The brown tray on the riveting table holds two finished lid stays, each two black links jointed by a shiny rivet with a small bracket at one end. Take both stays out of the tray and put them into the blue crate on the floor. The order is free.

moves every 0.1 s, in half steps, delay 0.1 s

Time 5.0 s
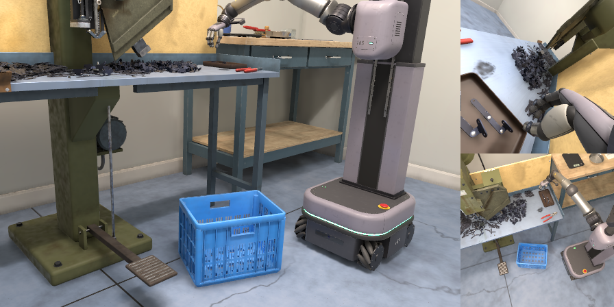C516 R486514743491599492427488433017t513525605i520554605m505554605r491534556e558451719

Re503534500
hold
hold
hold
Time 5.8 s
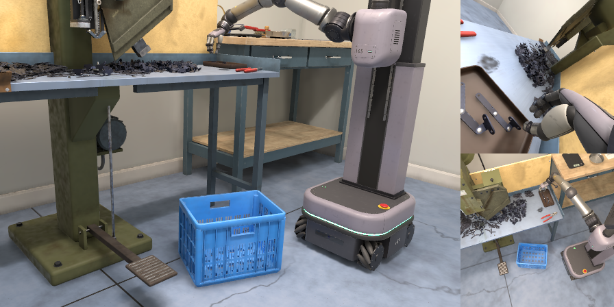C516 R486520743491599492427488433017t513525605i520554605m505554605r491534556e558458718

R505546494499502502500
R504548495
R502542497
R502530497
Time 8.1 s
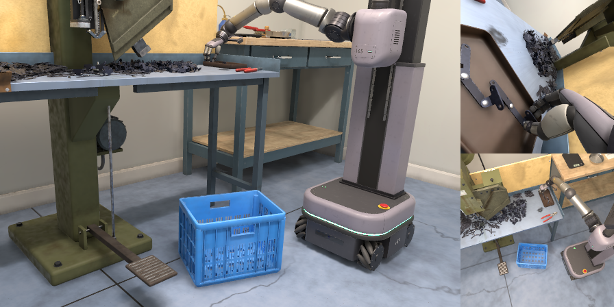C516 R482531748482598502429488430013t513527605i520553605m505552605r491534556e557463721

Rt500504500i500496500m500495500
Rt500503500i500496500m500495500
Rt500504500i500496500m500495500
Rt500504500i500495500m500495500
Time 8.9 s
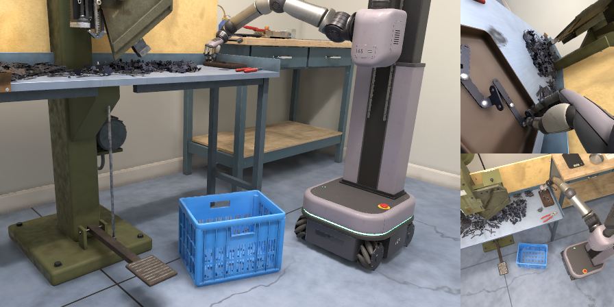C516 R482531748482598502429488430000t513533605i520545606m505545605r491534556e557463721

Rt501513495i499497498m499494497r500500497
Ri499496498
R503488500t501511496i499495498r500500498
R502474497r500500498
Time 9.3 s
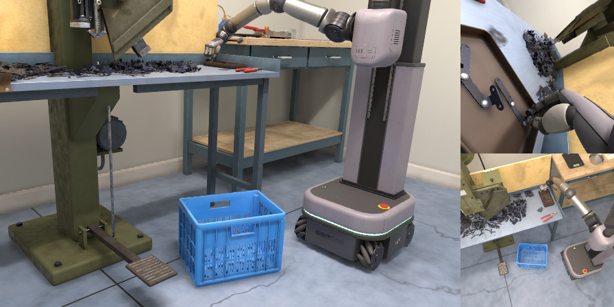C516 R482531748482598502429488430000t513535604i520546605m505544605r491534553e557463721

R506454492r500500498
R511440485
R522428466r500500498
R534424446e526422450
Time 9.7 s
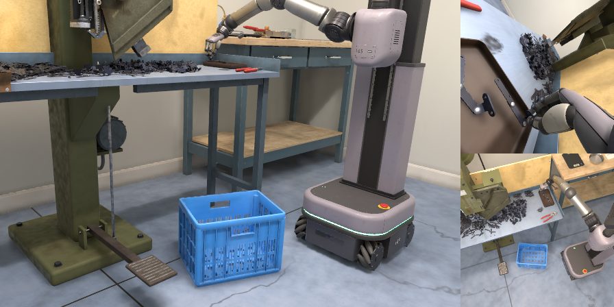C516 R483524747482598502429488430000t513535604i520545605m505544605r491534551e557460719

R550430420501500498500
R562440400502498497500t501510496r500501498
R571458384504498495500
R576472377506498495500
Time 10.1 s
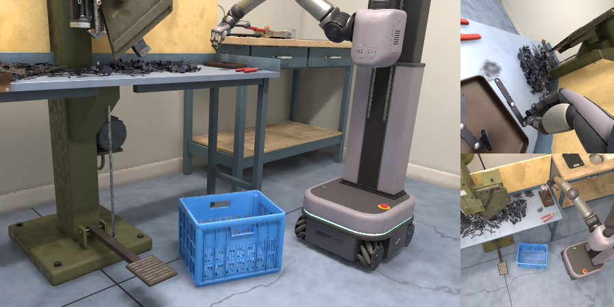C516 R489514736482598502429489430000t513535604i520545605m505544605r491534549e563446708

R576482375507500493500e562436394
R578486374509500491500r500501499
R578488374508500489500
R578488374508498489500
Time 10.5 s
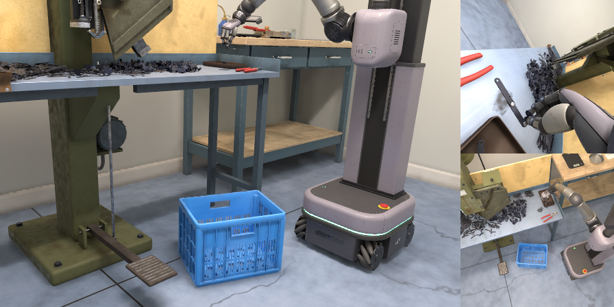C516 R503510714485599507429494430000t513535604i520545605m505544605r491535547e573434690

R575492372508498489500
R572496372510498490500
R567506369511500488500
R563516368511500488500e581512405
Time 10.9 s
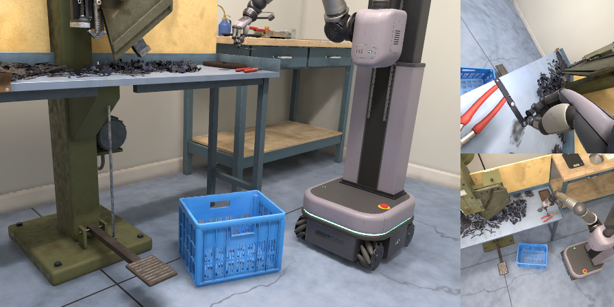C516 R515509693491599512429502429000t513535604i520545605m505544605r491536547e585430671

R553530368511498488500e571508433
R542546370511498488500e553502464
R526562375511498488500e523500485
R509578381510500490500e491506496
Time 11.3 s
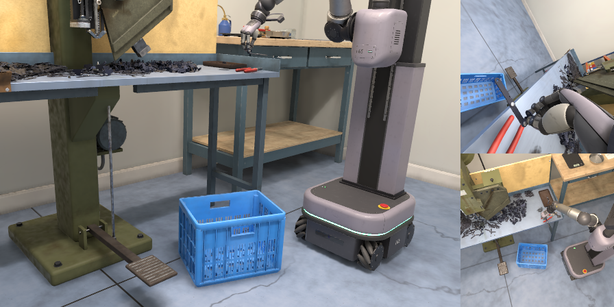C516 R524515671498598519430512429000t513535604i520545605m505544605r491536547e597432658

R491594393510498490500e456518500
R477606405510498490500e434542485
R468614418509498491500e426566469
R464618427509500491500e428586453
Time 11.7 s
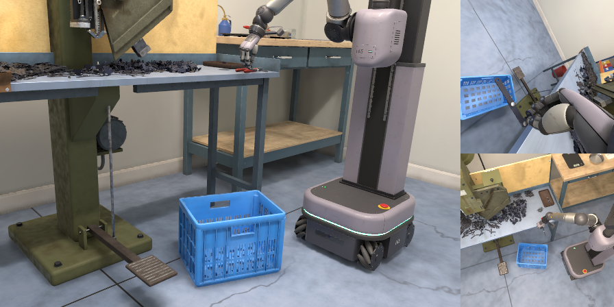C516 R522530654504597525432521430000t513535604i520545605m505544605r491536547e593434657

R465624435509500491500e431598453
R467628444509500491500i498494498r500501500
R472632453507498493500
R478632462507498493500
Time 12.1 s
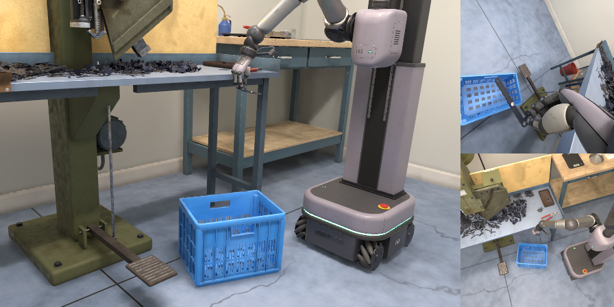C516 R516551644509595530433528431000t513535604i520545605m504544605r491536547e582450649

R484622474506500495500
R490608483505500496500
R495590489
R497572493501500498500
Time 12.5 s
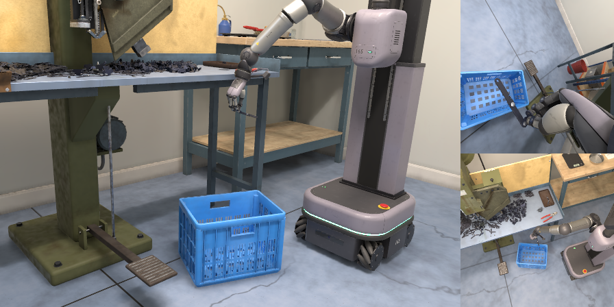C516 R513571640512593534435533432000t513535604i519545605m504544605r491536547e575468644

R501552496
R500534500
R500518500
hold
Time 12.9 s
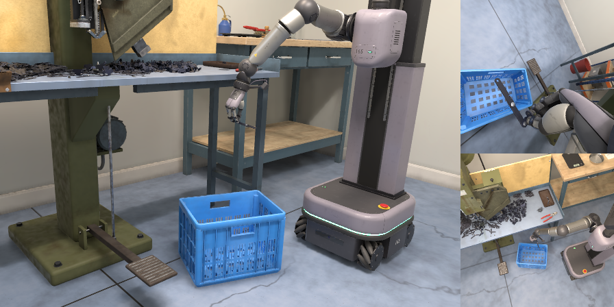C516 R513580639513593534435534432000t513535604i519545605m504544605r491536547e572476644

hold
hold
R503498500t500510496m500496498
R503500500
R503506500e498504503
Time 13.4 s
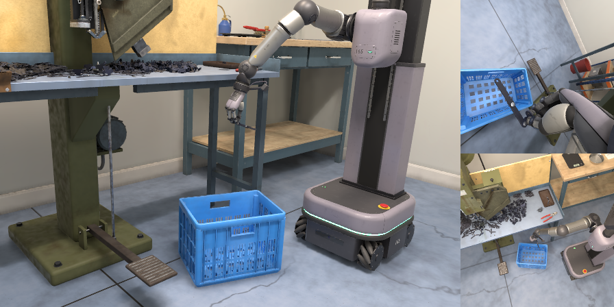C516 R513581639513593534435534432000t512535604i519545605m505544605r491536547e571477644

R503514500e495516504
R502524501e498524503
R500532500e499534502
R500540500e500542500
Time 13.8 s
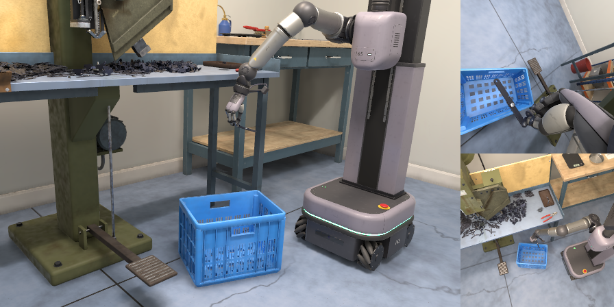C516 R513584639513593534435534432000t512535604i519545605m505544605r491536547e571479645

R501548498e500550500
R503556500e500558500
R503564500e497564500
R502562501e497562500
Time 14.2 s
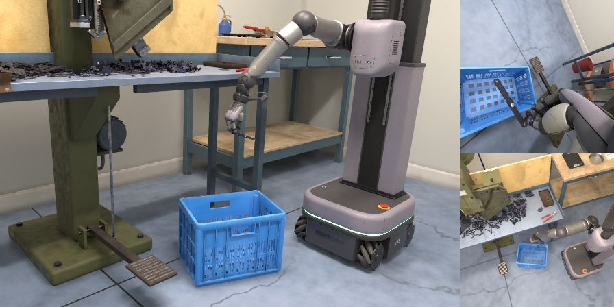C516 R513592639513593534435534432000t512535604i519545605m505544605r491536547e571487645

R502554501e499554502
R502552501e500554500
R503554500e500556500
R501556498e500558500
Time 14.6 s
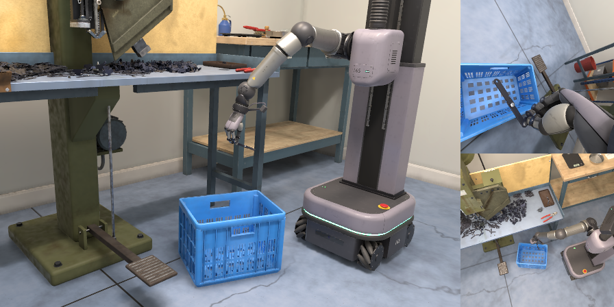C516 R513601639513593534435534432000t512535604i519545605m505544605r491536547e571497645

R501554498e500556500
R500552500e500554500
R502548501e500550500
R502548501e500550500
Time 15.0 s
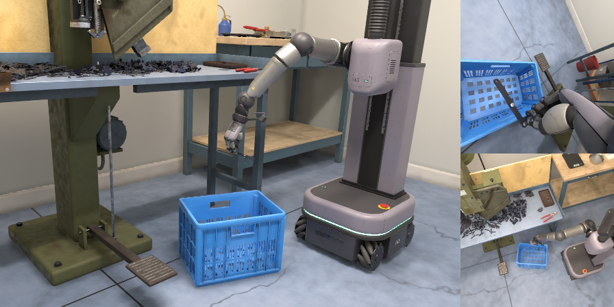C516 R513611639513593534435534432000t512535604i519545605m505544605r491536547e571506645

R502548501e500550500
R500548500e500550500
R500544500e500546500
R501542498e500544500
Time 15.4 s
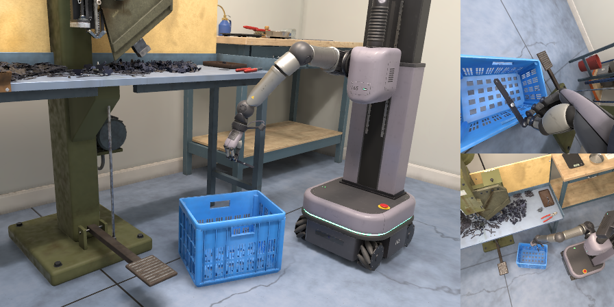C516 R513620639513593534435534432000t512535604i519545605m505544605r491536547e571514645

R503540500e500542500
R503540500e500542500
R502538501e500542500
R500542500e500546500
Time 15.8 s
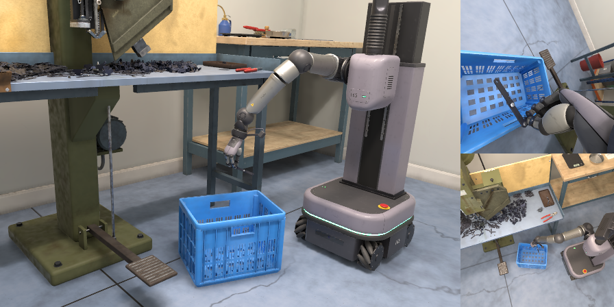C516 R513627639513593534435534432000t512535604i519545605m505544605r491536547e570522645

R500546500e500548500
R500546500e500548500
R503544500e500546500
R503548500e500550500
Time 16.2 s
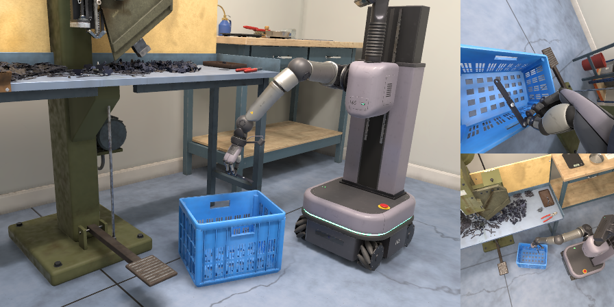C516 R513634639513593534435534432000t512535604i519545605m505544605r491536547e570529645

R503548500e500552500
R500554500e500556500
R500552500e500554500
R500550500e500552500
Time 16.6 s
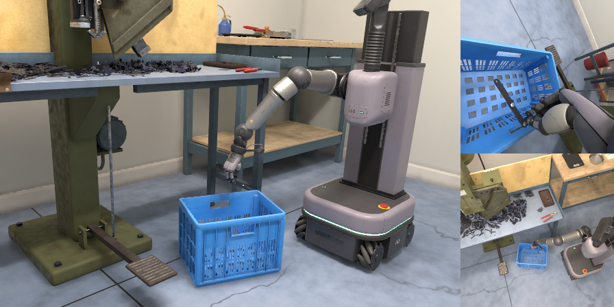C516 R513643639513593534435534432000t512535604i519545605m505544605r491536547e571537645

R500548500t501510497i499494497m500496499e500550500
R500546500e500548500
R502542501e500544500
R502544501e500546500
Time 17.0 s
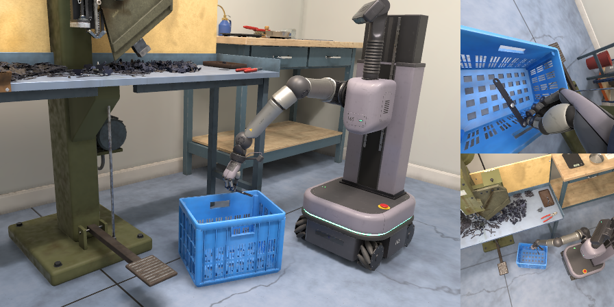C516 R513651639513593534435534432000t512535604i519544605m505544606r491536547e570546645

R501544498e500546500
R501544498e500546500
R501544498e500546500
R500544500e500546500
